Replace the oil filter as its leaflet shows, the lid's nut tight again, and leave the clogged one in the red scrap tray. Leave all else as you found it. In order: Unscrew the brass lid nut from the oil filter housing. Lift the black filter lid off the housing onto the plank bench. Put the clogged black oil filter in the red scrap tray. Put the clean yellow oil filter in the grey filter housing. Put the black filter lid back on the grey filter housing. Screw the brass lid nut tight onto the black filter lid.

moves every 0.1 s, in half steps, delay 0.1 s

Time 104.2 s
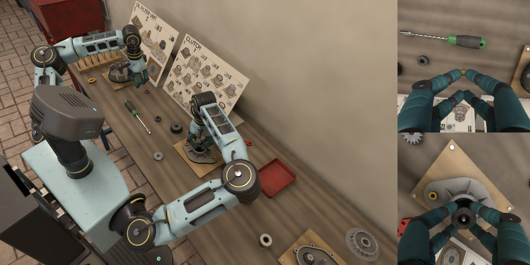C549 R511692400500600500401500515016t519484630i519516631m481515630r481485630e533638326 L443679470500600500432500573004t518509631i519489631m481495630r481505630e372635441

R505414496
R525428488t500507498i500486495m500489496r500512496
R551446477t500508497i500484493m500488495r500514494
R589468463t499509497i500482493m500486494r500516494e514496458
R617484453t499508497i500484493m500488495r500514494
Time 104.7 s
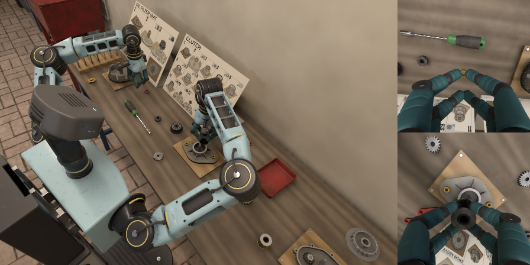C549 R518678397500600500401500515015t519485630i519516630m481514630r481485630e533635322 L442679470500600500432500573004t518509631i519489631m481495630r481505630e372635441

R636494445t499506498i500486495m500490496r500512495
R643498443t499508498i500485494m500489496r500514495
R648500439t499509497i500483493m500487495r500516494
R649500441t500510496i500482492m500486494r500517493
R649502441
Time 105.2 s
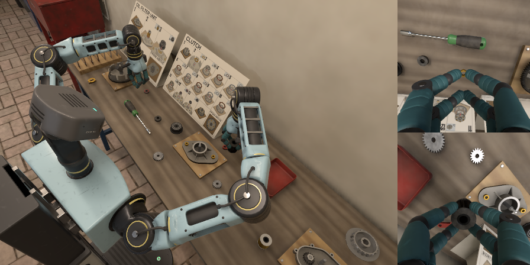C549 R547678386499600501401499515015t519485630i519516630m481514630r481485630e537639311 L443678470500600500432500573004t518509631i519489631m481495630r481505630e372635441

R649506441
R646516440
R639530444
R619544451
R591558462
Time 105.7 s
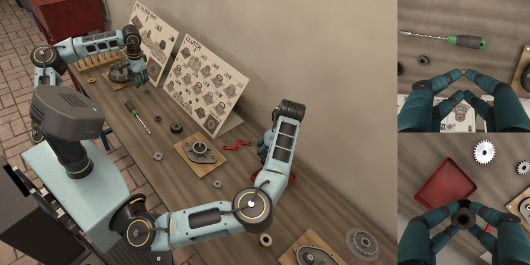C549 R577682374498600501401498515014t520485630i519516630m481514630r481485630e539643309 L443678470500600500432500573004t518509631i519489631m481495630r481505630e372635441

R557560475
R529554486
R511536494
hold
Rt499505499i501488496m501492497r501511496
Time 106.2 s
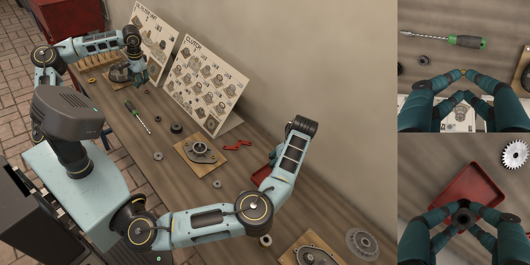C549 R584691371500600500401500515014t520485630i519516630m481514630r481485630e540647308 L443678470500600500432500573004t518509631i519489631m481495630r481505630e372635441

Ri501488496m501492497r501511496
Ri501488495m501492497r501511495
Ri501487495m501492497r501511495
hold
hold
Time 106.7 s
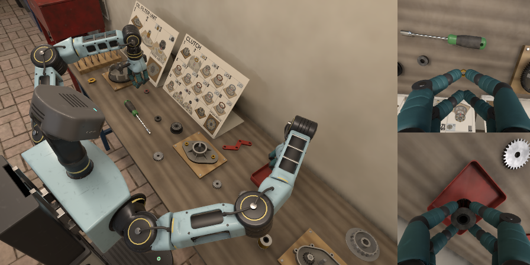C549 R584691371500600500401500515015t519485630i519516630m481514630r481485630e541647308 L443678470500600500432500573004t518509631i519489631m481495630r481505630e372635441

R497498499
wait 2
R491514497
R484530495i501487495m501492497r501511496e501504485
R483548493i501487495m501492497r501511496
R490554495t499506497i501486494m501491497r501512495
R494548496t499508497i501484493m501489496r501514494
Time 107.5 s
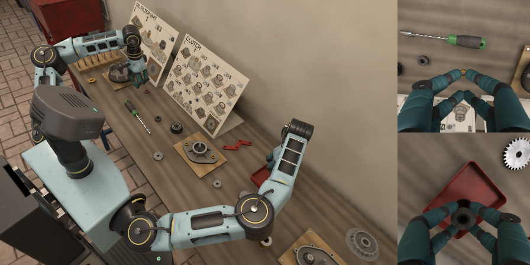C549 R582697370500600500401500515015t519485630i519516630m481514630r481485630e541649305 L443678470500600500432500573004t518509631i519489631m481495630r481505630e372635441

R497536497t499506497i501486494m501491497r501512495
R497518499t499505498i501487495m502492497r501511496
Ri502487495m502493497r502511496
Ri502487495m502493497r502511496
Ri502487495m502493497r502511496
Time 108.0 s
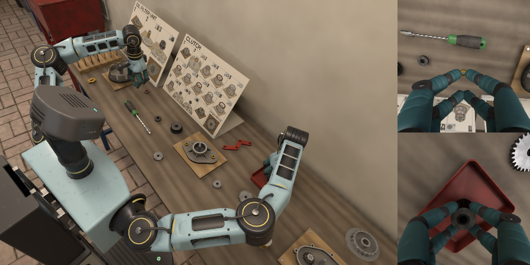C549 R582702370500600500401500515015t519484630i519516630m481514630r481485630e541650305 L443678470500600500432500573004t518509631i519489631m481495630r481505630e372635441

Ri502487495m502492497r502511495
Ri502487495m502492497r502511495
Rt499503499i501494498m501496499r501506498
Rt501500500i500500501m500501500r500500501
Rt500498500i500502500m500502500r500498500
Rt500496500i500504500m500504500r500496500
R497492499t499489501i500511500m500512501r500489500
R497474499t499484501i500515500m500517501r500484501
R496450495t499488501i500512500r500488501
R495428485t500494500i500506500m500508500r500493500
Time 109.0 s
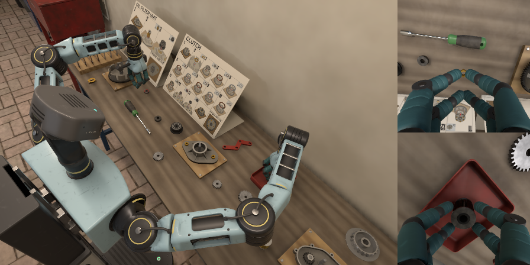C549 R582700370500600500401500515040t519471631i519528631m481526631r481473631e541649305 L443678470500600500432500573004t518509631i519489631m481495630r481505630e372635441

R488418462r500498500
R477422430t500501500
R466436397
R459454368
R454472353
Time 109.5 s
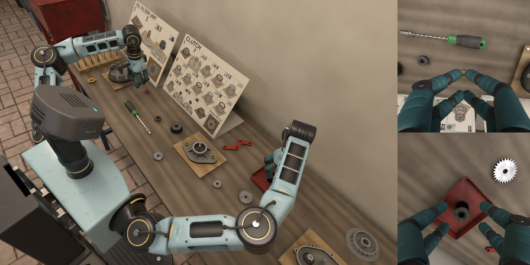C549 R578686359501600501401501515046t519469631i519531631m481531631r481469631e540647290 L443678470500600500432500573004t518509631i519489631m481495630r481505630e372635441

R452486345
R451498343
R450508342
R452522352
R457538369
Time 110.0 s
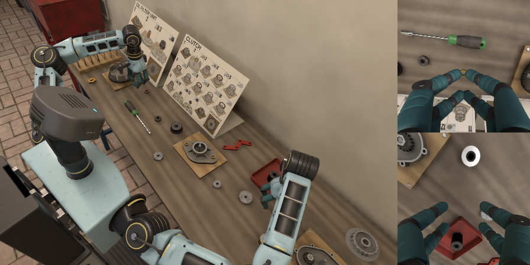C549 R569684327501600502401501515046t519469631i519531631m481531631r481469631e530661263 L443678470500600500432500573004t518509631i519489631m481495630r481505630e372635441

R466548402
R478552438
R487542466
hold
R496510495
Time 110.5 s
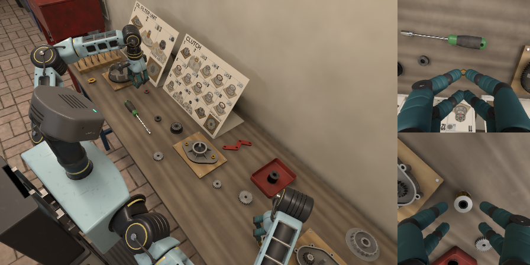C549 R563693311500600501401500515046t519469631i519531631m481531631r481469631e522670254 L443678470500600500432500573004t518509631i519489631m481495630r481505630e373635441

hold
hold
hold
R500510500
R500522500
